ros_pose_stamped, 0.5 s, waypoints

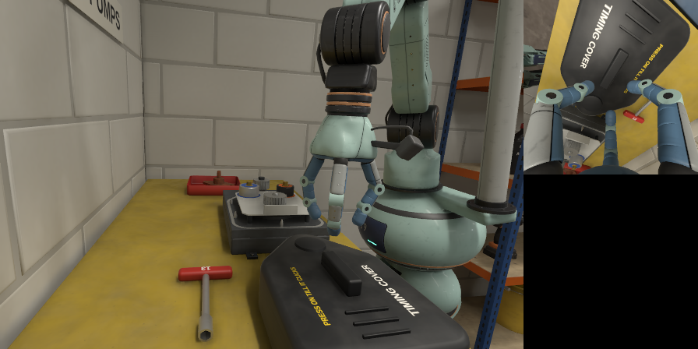R 358 360 1014, 0 0 -100, 100 4 0, 56, tips 0 -36 147, 31 18 146, -31 18 147. Base. Camera 547 748 1161, -18 -96 -21, -98 17 5
pose: {position: {x: 0.3582, y: 0.3602, z: 1.0145}, orientation: {x: -0.694, y: -0.720, z: 0.002, w: 0.000}}
gripper: {position: 0.0556}
thumb: {thumb_x: 0.0000, thumb_y: -0.0357, thumb_z: 0.1468}
index: {index_x: 0.0309, index_y: 0.0177, index_z: 0.1463}
middle: {middle_x: -0.0311, middle_y: 0.0181, middle_z: 0.1465}
base: {forward: 0.0000, left: 0.0000, turn_left: 0.000}

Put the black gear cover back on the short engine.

pose: {position: {x: 0.3565, y: 0.3760, z: 0.9963}, orientation: {x: -0.703, y: -0.711, z: 0.003, w: 0.002}}
gripper: {position: 0.0560}
thumb: {thumb_x: 0.0000, thumb_y: -0.0355, thumb_z: 0.1465}
index: {index_x: 0.0307, index_y: 0.0177, index_z: 0.1463}
middle: {middle_x: -0.0312, middle_y: 0.0183, middle_z: 0.1464}
base: {forward: 0.0003, left: 0.0000, turn_left: 0.000}
